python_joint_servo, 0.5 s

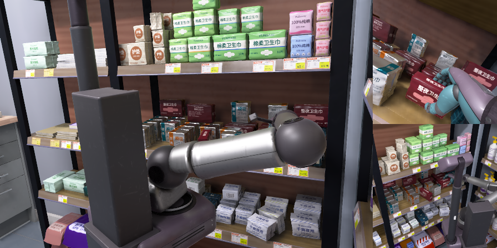R joints 73 73 88 108 -56 17 -5, 588 25 961, 28 44 -85, 79 39 46, 59, tips 15 10 125, 21 84 126, 4 84 126, -13 84 121, -27 86 109. Torso joints 607. Base. Camera -391 -607 1330, 64 73 -25, 74 -67 -7
arm.servo_j([1.267, 1.266, 1.531, 1.890, -0.973, 0.298, -0.083])
arm.gripper.move(0.059)
arm.move_thumb(0.015, 0.010, 0.125)
arm.move_index(0.021, 0.084, 0.126)
arm.move_middle(0.004, 0.084, 0.126)
arm.move_ring(-0.013, 0.084, 0.121)
arm.move_little(-0.027, 0.086, 0.109)
torso.move(0.607)
base.move(0.000, 0.000, 0.000)

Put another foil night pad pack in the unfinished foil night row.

arm.servo_j([1.266, 1.212, 1.607, 1.881, -0.945, 0.341, -0.017])
arm.gripper.move(0.073)
arm.move_thumb(0.015, 0.003, 0.125)
arm.move_index(0.021, 0.091, 0.126)
arm.move_middle(0.004, 0.091, 0.126)
arm.move_ring(-0.013, 0.091, 0.121)
arm.move_little(-0.027, 0.093, 0.108)
